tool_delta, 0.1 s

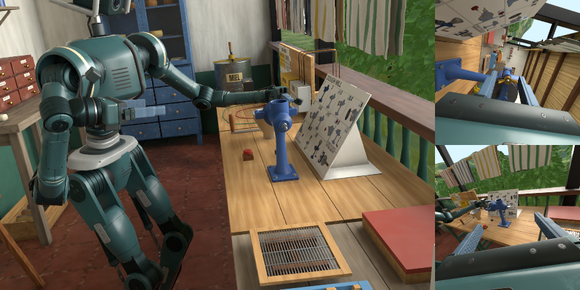R -185 204 913, 84 14 52, 53 -1 -85, 110. L 220 361 1364, 17 1 -99, -1 -100 -1, 45. Base. Camera 560, -4 33 94, 99 11 0

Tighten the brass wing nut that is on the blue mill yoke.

R500500500 L498500501500488499500 B500500500
